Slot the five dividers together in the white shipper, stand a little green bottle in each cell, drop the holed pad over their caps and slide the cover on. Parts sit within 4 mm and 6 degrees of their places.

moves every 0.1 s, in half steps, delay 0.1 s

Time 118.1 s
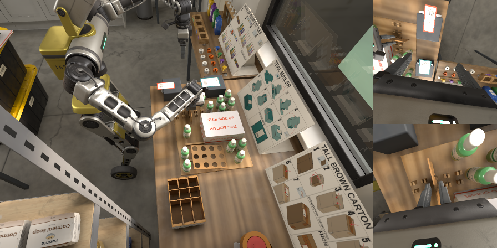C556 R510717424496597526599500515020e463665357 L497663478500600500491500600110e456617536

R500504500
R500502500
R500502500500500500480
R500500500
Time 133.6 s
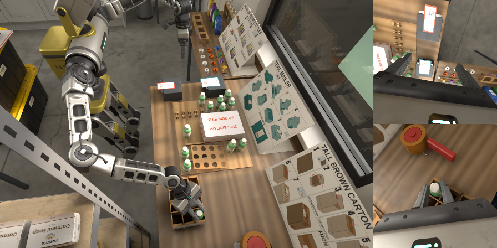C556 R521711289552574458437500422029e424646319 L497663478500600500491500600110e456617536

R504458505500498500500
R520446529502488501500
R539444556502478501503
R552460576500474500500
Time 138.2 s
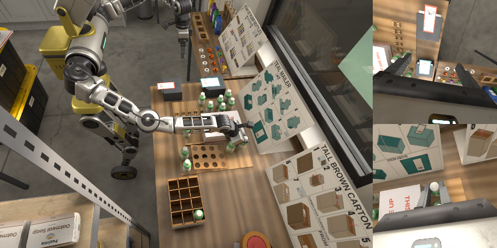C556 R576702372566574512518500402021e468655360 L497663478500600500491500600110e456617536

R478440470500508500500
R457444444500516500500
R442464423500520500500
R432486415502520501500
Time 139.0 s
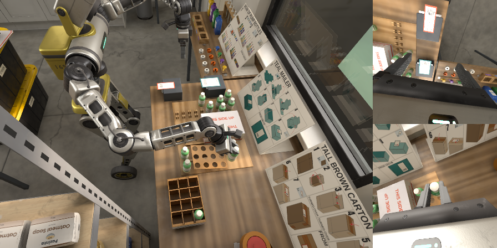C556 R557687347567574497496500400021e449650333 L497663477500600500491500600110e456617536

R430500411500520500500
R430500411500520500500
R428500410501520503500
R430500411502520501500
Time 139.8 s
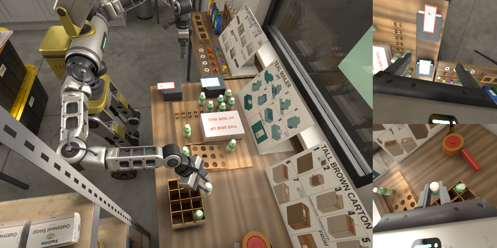C556 R526687308563574478466500406021e419638316 L497663478500600500491500600110e456617536

R476512469500508500500
R491510488500504500500
hold
hold
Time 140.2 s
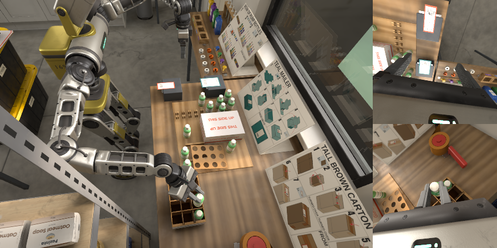C556 R519690300561575474460500408021e415635315 L497663478500600500491500600110e456617536

hold
R499506502
R497514501498500499500
R497522501
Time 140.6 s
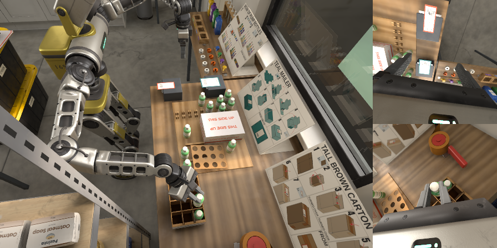C556 R519691300561575474460500408021e415635315 L497663478500600500491500600110e456617536

R500528500
R500540500
R500550500
R500554500
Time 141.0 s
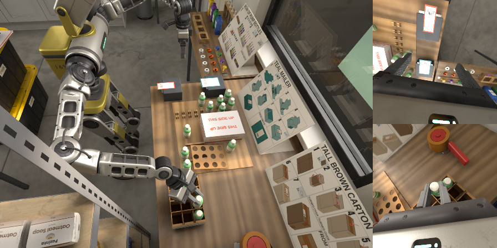C556 R519698300561574473460500408021e416636316 L497663478500600500491500600110e456617536

R500552500
R500544500
R499534502
R498520499
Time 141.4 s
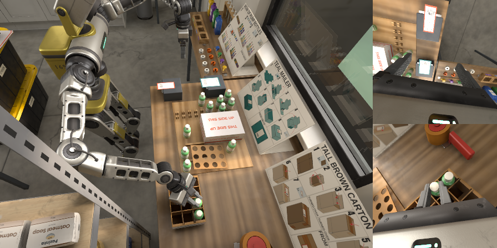C556 R519709300561574473460500408021e419640316 L497663477500600500491500600110e456617536

hold
hold
R500500500500500500510
R500498500500500500508
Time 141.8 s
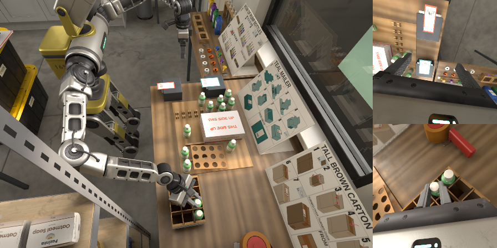C556 R519711300561574473460500408021e419641317 L497663478500600500491500600110e456617536

hold
R500500500
R500498500
R500480500
R499458506502500501500
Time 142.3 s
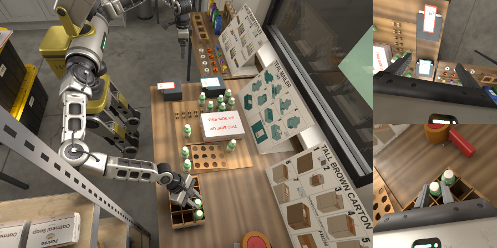C556 R519711300561574473460500408029e419641317 L497663478500600500491500600110e456617536

R492446533505498508503
R484446561507496516504
R480462584508494521500
R477480596508494521500
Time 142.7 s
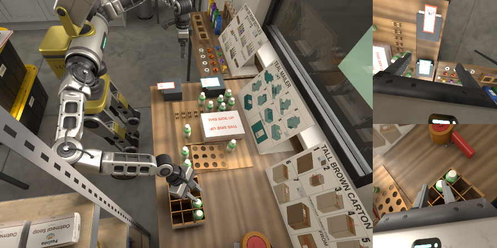C556 R518700307557578476462500408033e417637316 L497663477500600500491500600110e456617536

R477492603508494521500
R476496605508494521504
R476496605508494521500
R475496604508494521500e536516510
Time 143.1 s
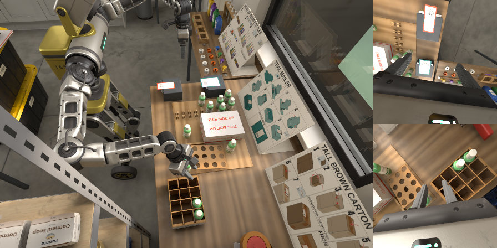C556 R513697329545588484466500406037e419639316 L497663478500600500491500600110e456617536

R476498602508494521500
R476502598508494521503
R480510579506496518500
R486514554503498514500
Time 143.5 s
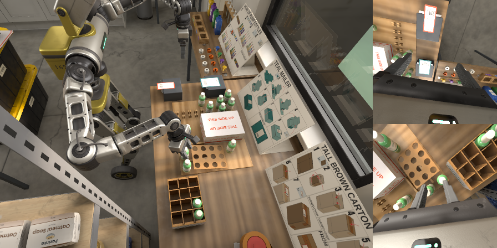C556 R507696351531594491470500405040e428643319 L497663478500600500491500600110e456617536

R493514526502498508500
R499510509
R499504502502500501500
hold
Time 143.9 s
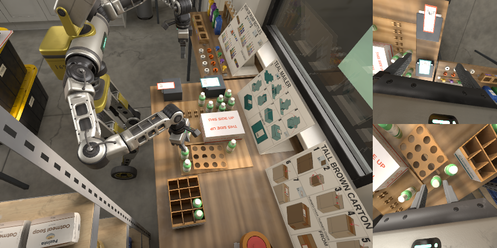C556 R505699358525596492471500404040e432646321 L497663477500600500491500600110e456617536

hold
hold
R498520499
R498540499
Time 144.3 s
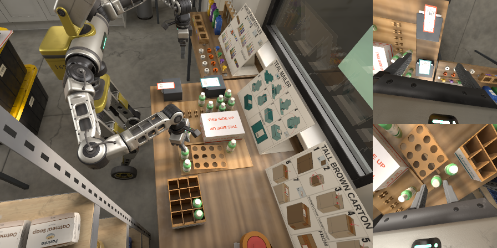C556 R505699358525597493471501404040e432646321 L497663478500600500491500600110e456617536

R498546499
R500540500
R499530502
R499520502
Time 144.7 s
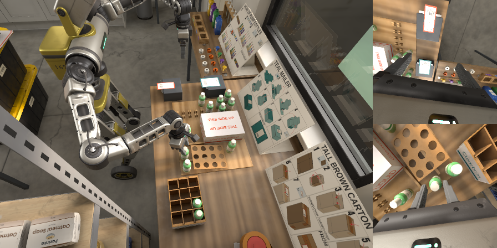C556 R505709358525597493471500404040e432648322 L497663478500600500491500600110e456617536

R500510500
R501504498
hold
R500500500
R500500500499500502475
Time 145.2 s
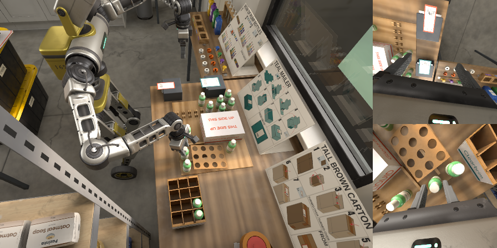C556 R505711358525597493471500404040e432649322 L497663478500600500491500600110e456617536

hold
hold
hold
R501498503
R501490503500500500493
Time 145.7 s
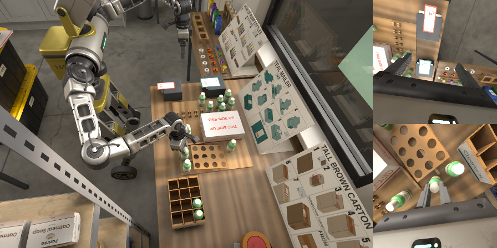C556 R505711358524597492471500404021e432649322 L497663478500600500491500600110e456617536

R500480500501500498504
R499464497
R498450499500500500500
R500442500
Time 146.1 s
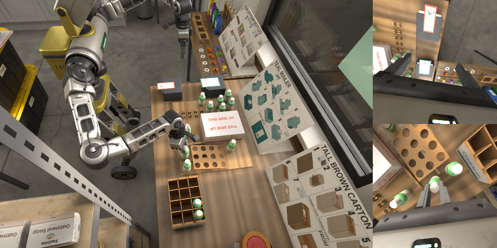C556 R505706358525597493471500404021e432648321 L497663477500600500491500600110e456617536

R501438498
R500426488
R502418473
R504434447
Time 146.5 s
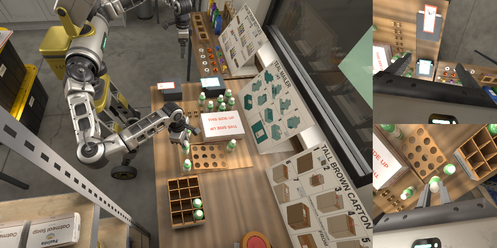C556 R505692357525597493471500404021e432644321 L497663478500600500491500600110e456617536

R504460420
R504486409
R504504404
R505512403
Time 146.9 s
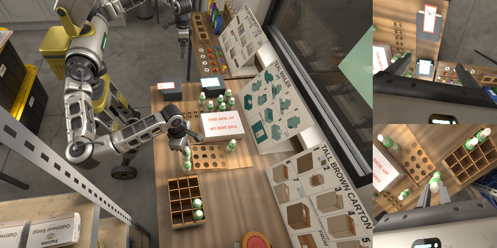C556 R506683342525597493471500404021e426640318 L497663477500600500491500600110e456617536

R505512403
R505512403
R507512404
R504516404
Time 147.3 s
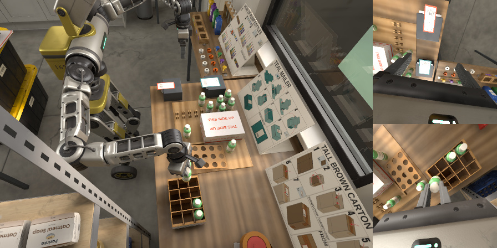C556 R507685321525597493471501404021e422638317 L497663477500600500491500600110e456617536

R503518410
R505518430
R505518454
R502514478
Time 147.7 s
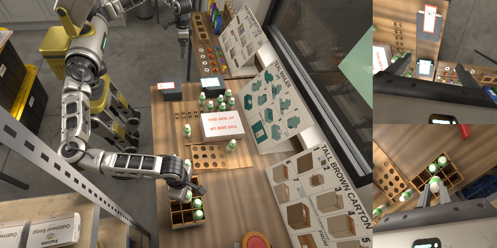C556 R508689302525597493471501404021e423639317 L497663477500600500491500600110e456617536

R500508493
hold
hold
R500500500
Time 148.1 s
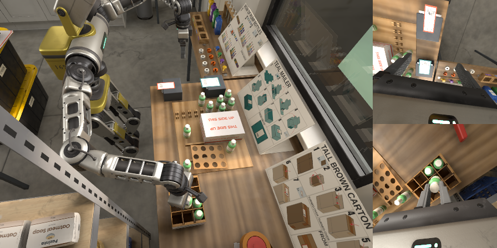C556 R508691299525597493471500404021e424639317 L497663478500600500491500600110e456617536

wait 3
R499506502
R499514502
R500522500
R502528501
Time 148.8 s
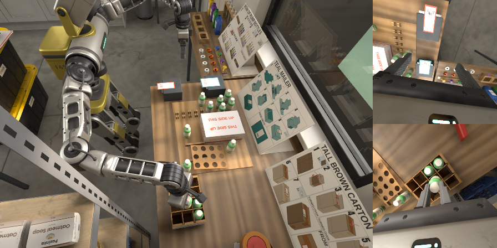C556 R508693299525597493471500404021e423640317 L497663478500600500491500600110e456617536

R499538502
R500548500
R500554500
R500554500
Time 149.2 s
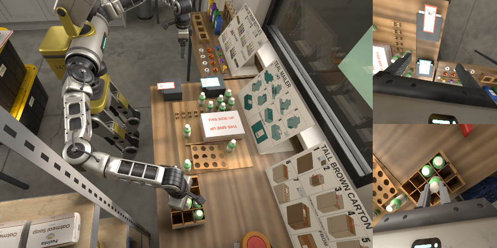C556 R508703299525597493471500404021e424641318 L497663477500600500491500600110e456617536

R500544500e508504502
R500532500
R500516500
hold
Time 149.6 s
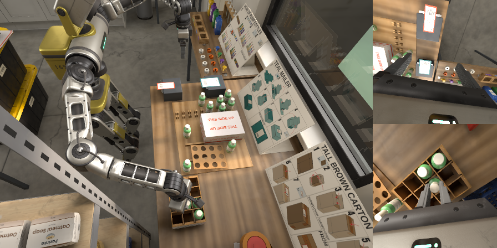C556 R508711299525597493471500404021e425643318 L497663477500600500491500600110e456617536

R500500500
hold
R500500500500500500510
R500500500500500500508
hold
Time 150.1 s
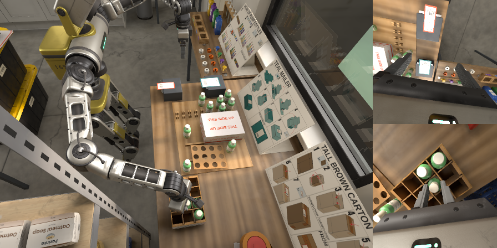C556 R508712299525597493471500404031e425643318 L497663478500600500491500600110e456617536

hold
R500496500
R500478500
R500458504500500500503
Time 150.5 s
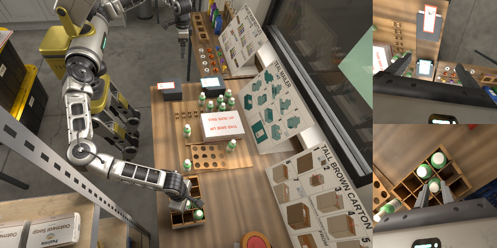C556 R508711299525597493471500404029e425643318 L497663478500600500491500600110e456617536

R500446531500496500500
R501444557500492500505
R499458579500492500500
R499476591499492502503
